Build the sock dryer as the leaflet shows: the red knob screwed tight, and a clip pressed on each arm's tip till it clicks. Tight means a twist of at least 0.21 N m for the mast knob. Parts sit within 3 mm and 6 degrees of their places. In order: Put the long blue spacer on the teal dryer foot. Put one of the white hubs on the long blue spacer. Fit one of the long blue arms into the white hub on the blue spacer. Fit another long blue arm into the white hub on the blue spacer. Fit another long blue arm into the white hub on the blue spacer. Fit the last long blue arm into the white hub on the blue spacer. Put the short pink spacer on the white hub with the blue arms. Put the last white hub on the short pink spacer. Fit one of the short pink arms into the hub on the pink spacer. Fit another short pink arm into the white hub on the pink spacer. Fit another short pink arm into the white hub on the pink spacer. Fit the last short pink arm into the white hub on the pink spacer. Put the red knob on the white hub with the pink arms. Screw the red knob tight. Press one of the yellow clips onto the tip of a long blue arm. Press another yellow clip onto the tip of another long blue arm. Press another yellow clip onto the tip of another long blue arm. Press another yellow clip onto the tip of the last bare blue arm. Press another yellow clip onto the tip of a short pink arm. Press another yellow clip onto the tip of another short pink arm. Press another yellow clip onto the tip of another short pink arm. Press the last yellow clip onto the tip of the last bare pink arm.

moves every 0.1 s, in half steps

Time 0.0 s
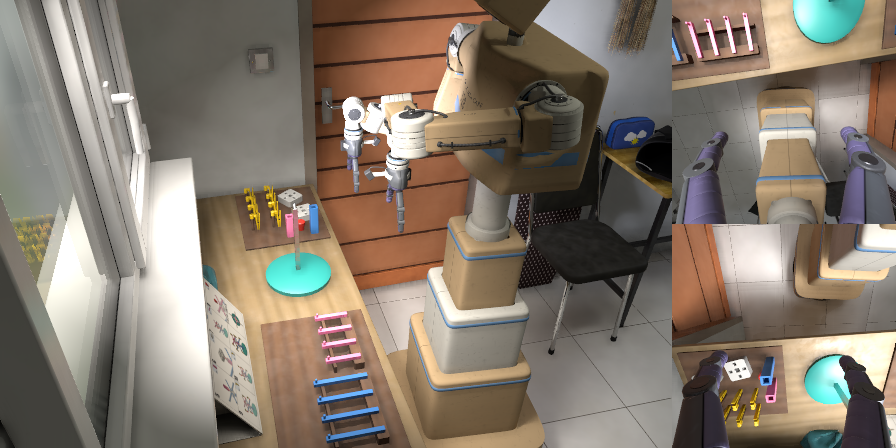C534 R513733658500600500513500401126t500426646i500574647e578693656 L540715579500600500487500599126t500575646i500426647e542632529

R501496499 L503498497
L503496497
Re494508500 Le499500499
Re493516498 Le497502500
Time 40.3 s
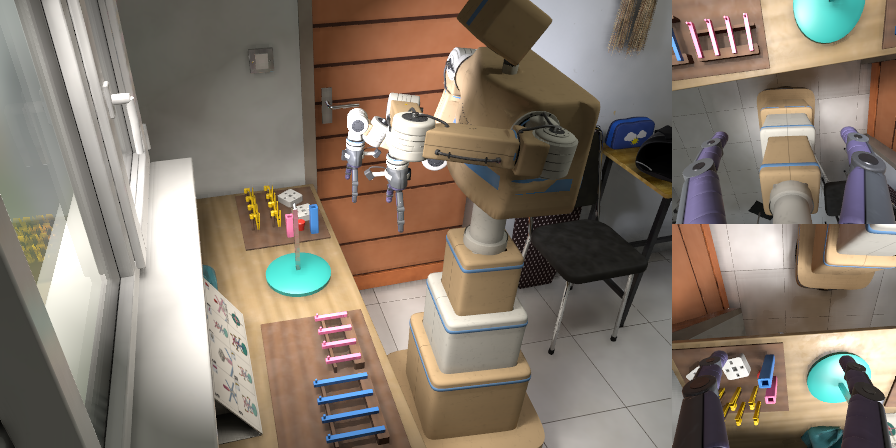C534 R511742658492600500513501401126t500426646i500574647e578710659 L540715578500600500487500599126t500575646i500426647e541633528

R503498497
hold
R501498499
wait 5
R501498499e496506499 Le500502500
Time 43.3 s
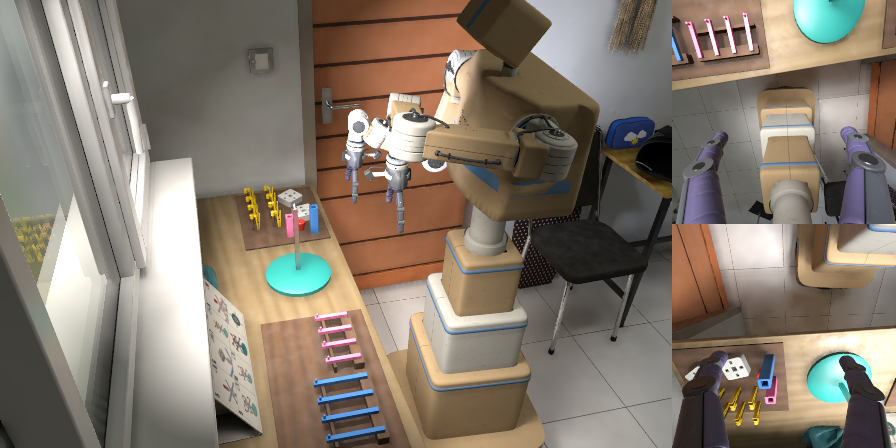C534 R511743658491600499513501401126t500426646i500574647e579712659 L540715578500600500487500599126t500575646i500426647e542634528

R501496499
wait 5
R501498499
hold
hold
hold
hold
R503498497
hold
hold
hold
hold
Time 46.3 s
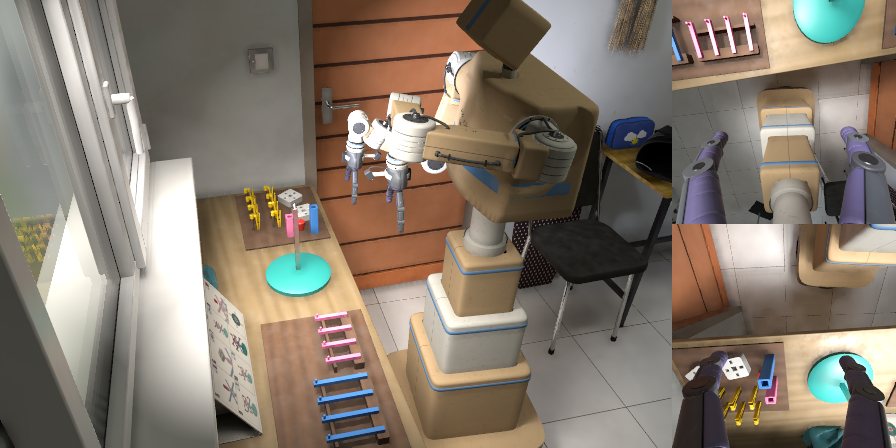C534 R511744658490600500513501401126t500426646i500574647e579713658 L540715578500600500487500599126t500575646i500426647e542634528

hold
hold
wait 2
Re497500508
R501498499
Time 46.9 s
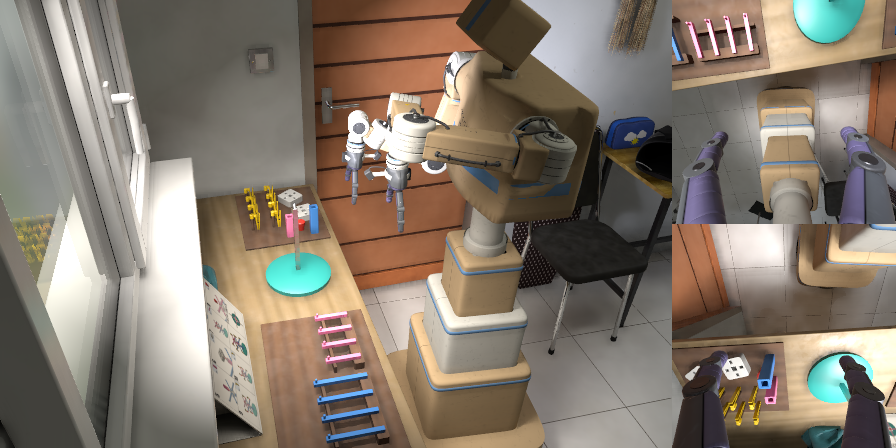C534 R511744658490600500513501401126t500426646i500574647e578713658 L540715578500600500487500599126t500575646i500426647e542634528

hold
R501498499500500503500
hold
hold
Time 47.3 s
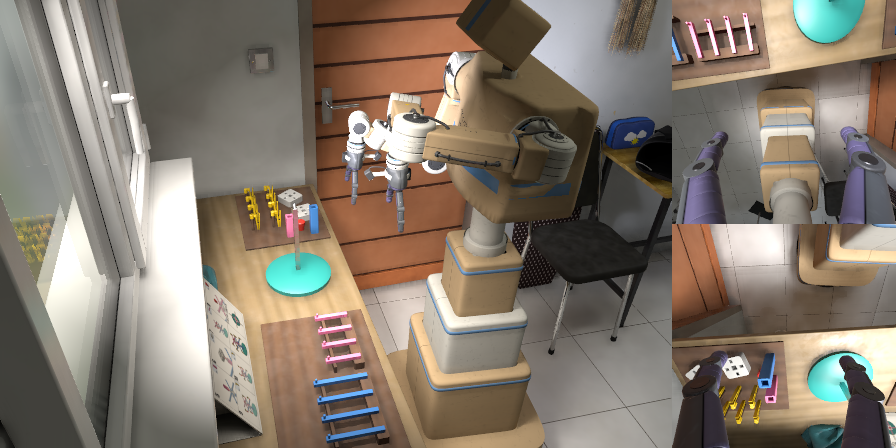C534 R511744658489599500513501401126t500426646i500574647e579713658 L540715578500600500487500599126t500575646i500426647e542634528

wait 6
R501498499e493506501 Le501500499
R501500499
hold
hold
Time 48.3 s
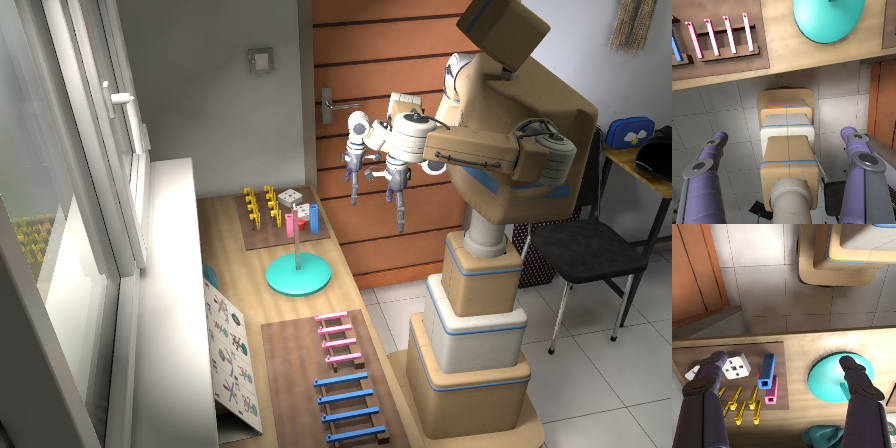C534 R511744658489599500513501401126t500426646i500574647e579714659 L540715578500600500487500599126t500575646i500426647e542634528

hold
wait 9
R504498499
Re497504489
hold
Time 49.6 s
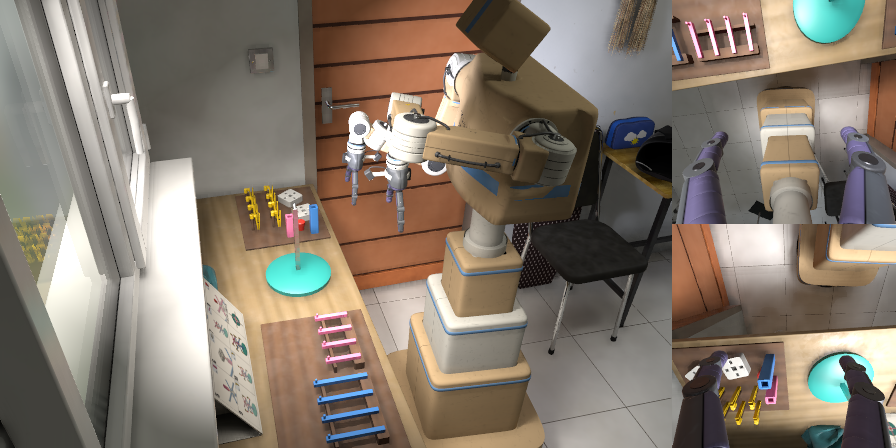C534 R511744658489599500513501401126t500426646i500574647e579715658 L540715578500600500487500599126t500575646i500426647e542634528

R501498499
hold
hold
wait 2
Re498500510
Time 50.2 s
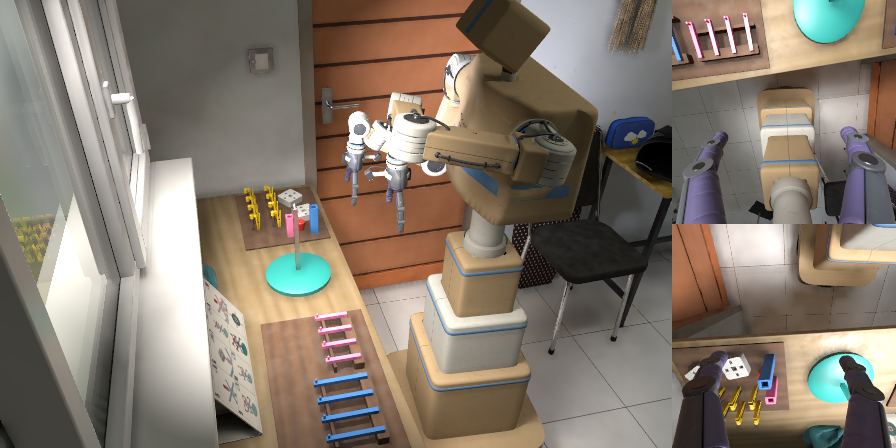C534 R511745658489599500513501401126t500426646i500574647e579715657 L540715578500600500487500599126t500575646i500426647e542634528

hold
R503498497
hold
hold
hold
R501498499
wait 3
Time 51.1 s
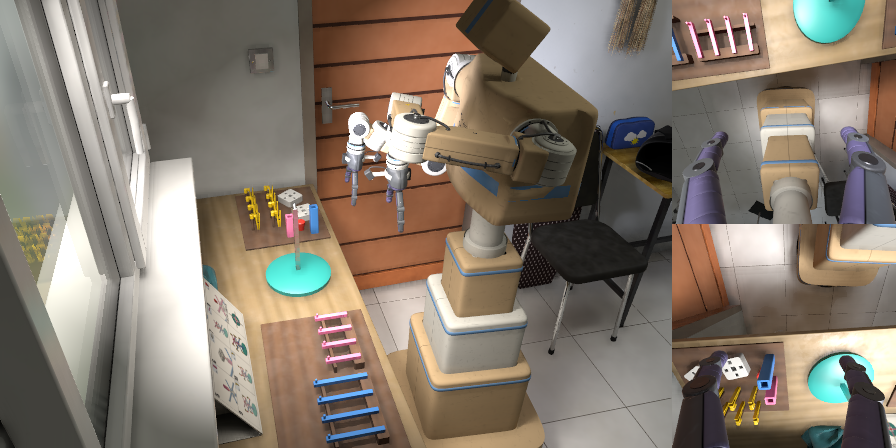C534 R511745658489599500513501401126t500426646i500574647e579715658 L540715578500600500487500599126t500575646i500426647e542634528

R503498500500500503500
Re499506501 Le501500499
hold
R501498499
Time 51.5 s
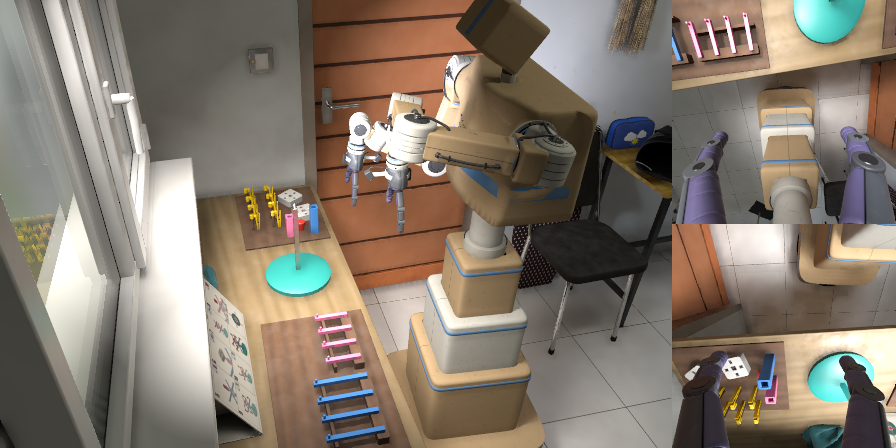C534 R511745658488599500513501401126t500426646i500574647e579716658 L540715578500600500487500599126t500575646i500426647e542634528

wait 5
R503498497
hold
hold
hold
R501498499
Re494506500 Le501502499
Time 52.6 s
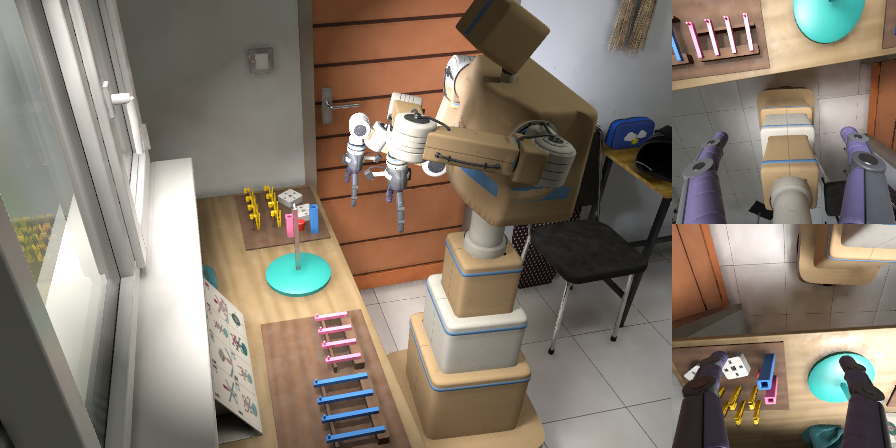C534 R510745658488599500513501401126t500426646i500574647e579716658 L540715578500600500487500599126t500575646i500426647e542634528

R501498499
hold
hold
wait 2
R497494497503500503500
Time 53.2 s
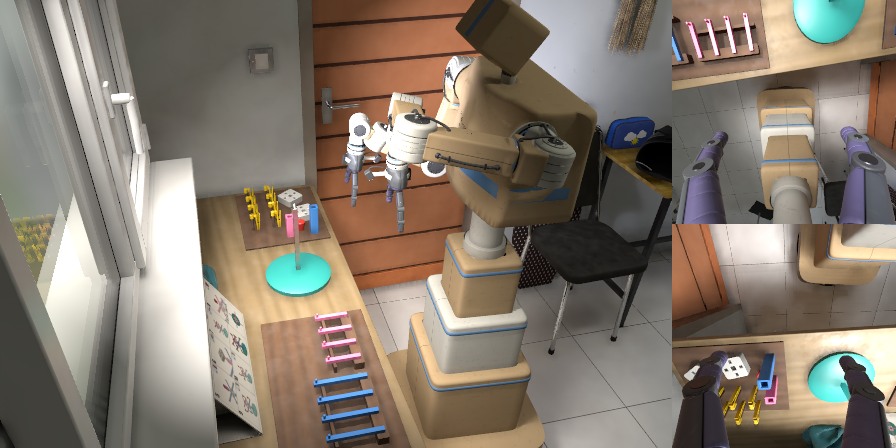C534 R510746658488599500513501401126t500426646i500574647e579717658 L540715578500600500487500599126t500575646i500426647e542634528

R486488494504502507500
R469478488505502514500
R454468481508504523500
R438458471509504533500
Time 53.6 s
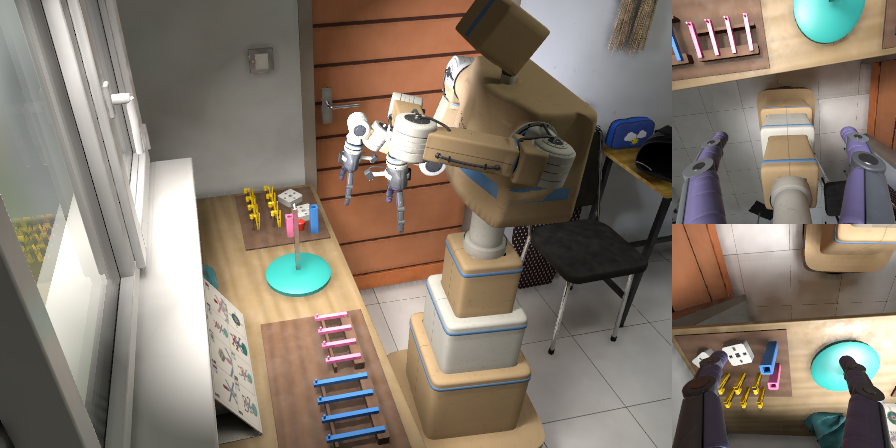C534 R504742656479598505511507401126t500426646i500574647e576716661 L540715578500600500487500599126t500575646i500426647e542634528

R430448459508504540500
R424440445505502545500
R429438430499500548500
R440440413492496549500
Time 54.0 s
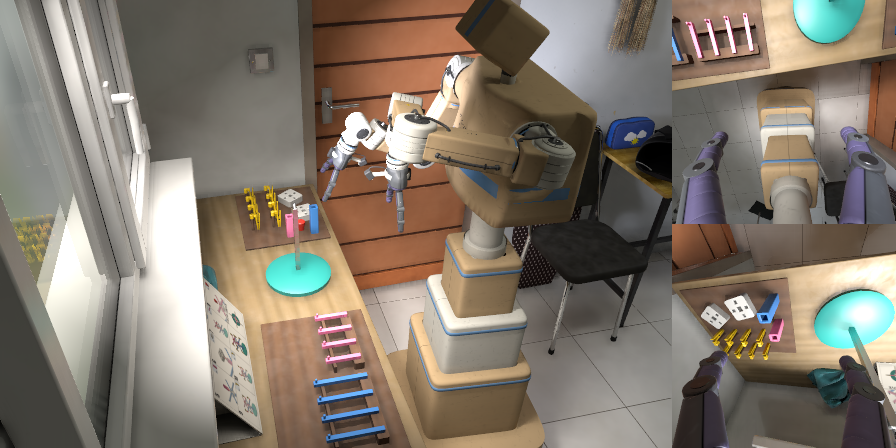C534 R487731646451587510505515401126t500426646i500574647e568713669 L540715578500600500487500599126t500575646i500426647e542634528

R457448399487492549500e458474543
R477464391480486542500e461470546 L504498499
R500484385474478534500e460462550
R524502390471472522500e460458550
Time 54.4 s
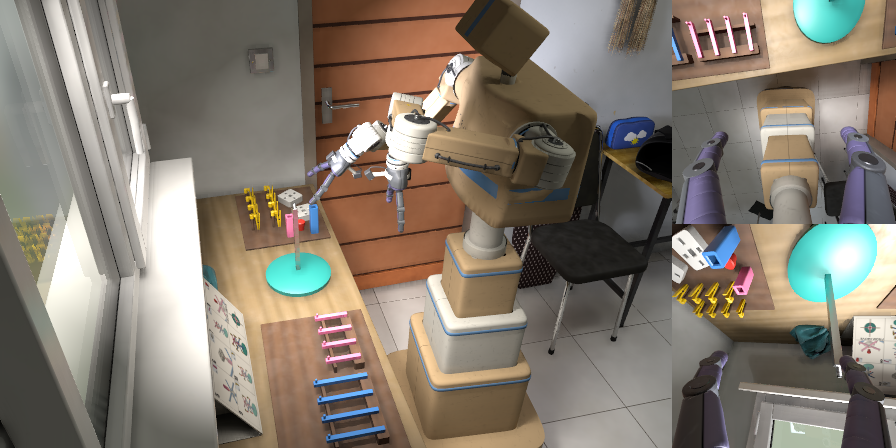C534 R480723625427569497510506401126t500426646i500574647e559705680 L540715578500600500487500599126t500575646i500426647e542634528

R545516400472468511500e458450552
R558524422476466501500e457442548
R563526447485464496500e451430545
R561526480494466489500e449420542
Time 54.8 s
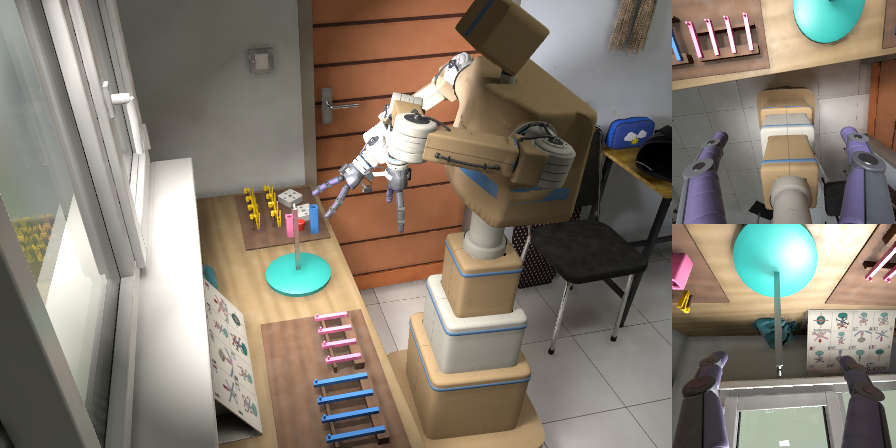C534 R490727608428563470532492405126t500426646i500574647e548692690 L540715579500600500487500599126t500575646i500426647e542634528

R556528515503472483500e453410540
R550532546510480479500e460404539
R543534573516490476500e468404536
R536532591517500475500e478410532
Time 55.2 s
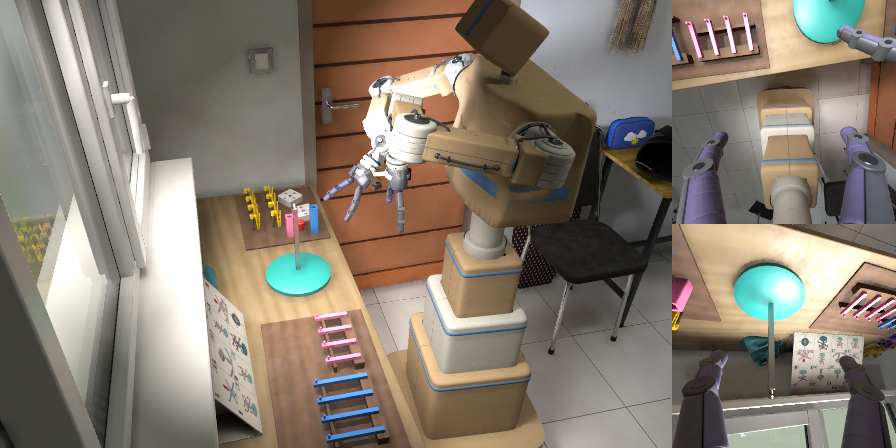C534 R501734616441572465543492410126t500426646i500574647e541673699 L540715579500600500487500599126t500575646i500426647e542634528

R531528601517508475500e490420530
R531522604519512476500e495428527
R530514599517516478500e500438523
R526510589517518480500e500450517
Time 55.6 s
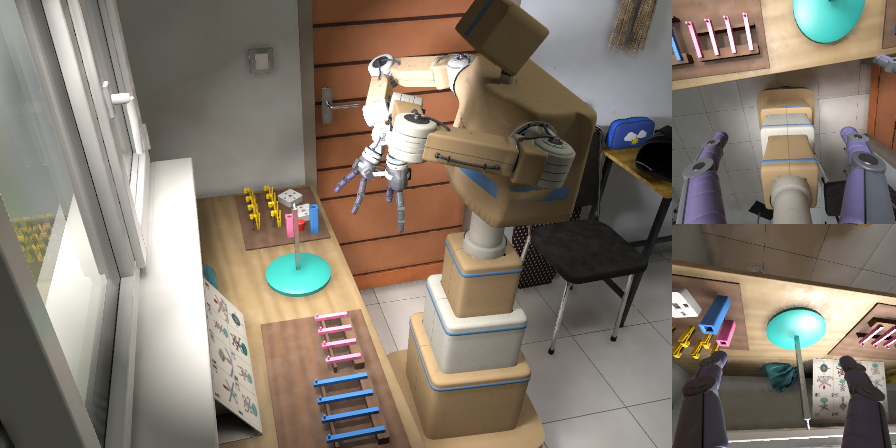C534 R507739637451584478535495406126t500426646i500574647e540659705 L540715579500600500487500599126t500575646i500426647e542634528

R523506575514516483500e501460510
R518502558510512487500e506470509
R512500538507508493500e504482504
R507496518504506496500
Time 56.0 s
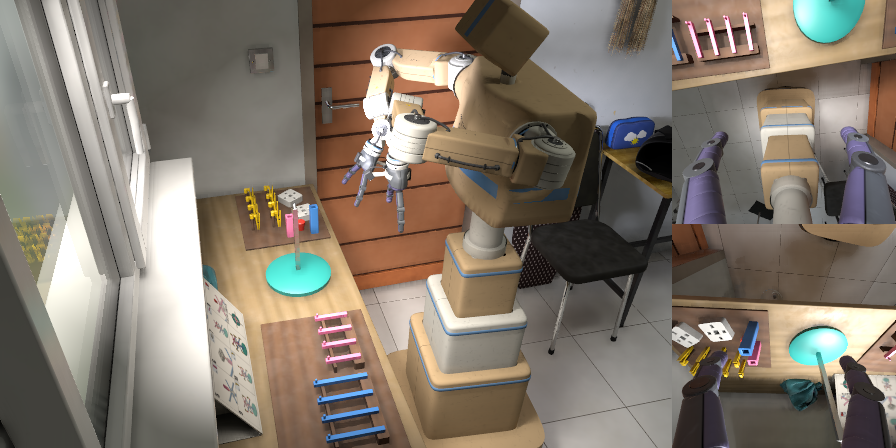C534 R511741650457590488525499403126t500426646i500574647e542653708 L540715579500600500487500599126t500575646i500426647e542634528

hold
R503498497
hold
hold
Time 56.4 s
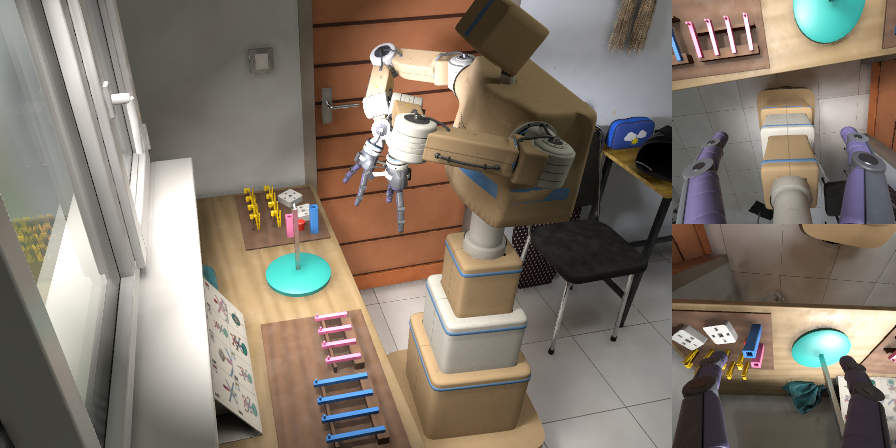C534 R511741651458590489524500403126t500426646i500574647e541652708 L540715579500600500487500599126t500575646i500426647e542634528

hold
hold
R504494496
R504492496
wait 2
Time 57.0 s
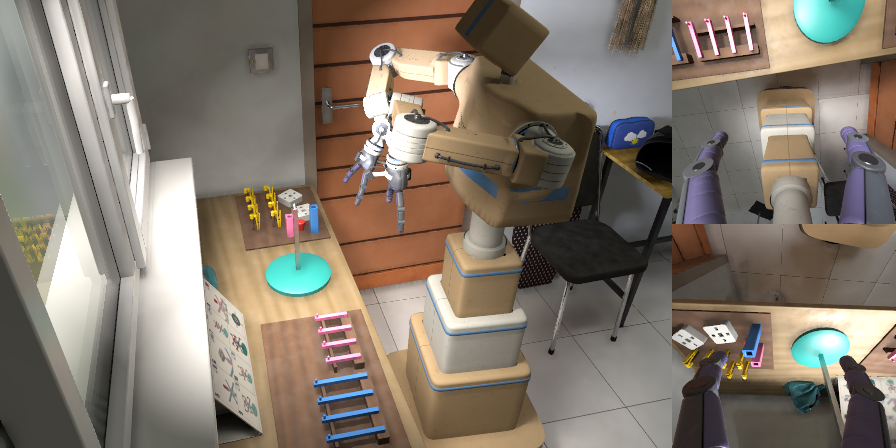C534 R512741651458590489524500403126t500426646i500574647e541652708 L540715578500600500487500599126t500575646i500426647e542634528

L503496483e500490486
L503492466e502474467
L505488445e505462451
L507486427e511452434
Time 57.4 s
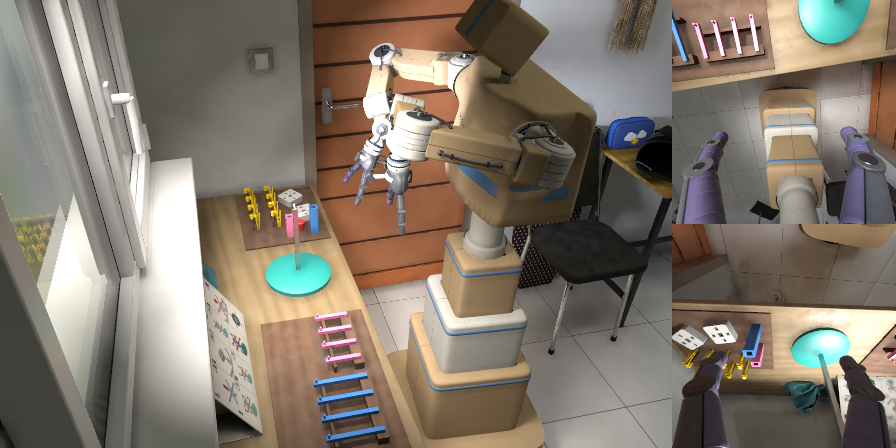C534 R512741651458590489524500403126t500426646i500574647e541652708 L540714573500600500487500599126t500575646i500426647e542630522

L507484407e521442418
L510480393e528448406
L510478387e532466399
L509478386e537482394
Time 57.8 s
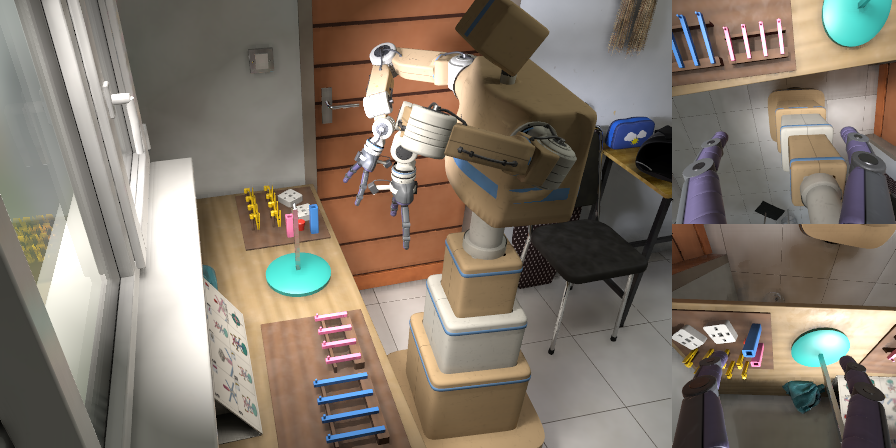C534 R512740651458590489524500403126t500426646i500574647e541652708 L541711552500600500487500599126t500575646i500426647e548619503

L507480387e544486399
L507480393e554476412
L508482405e555478424
L507486421e546490441
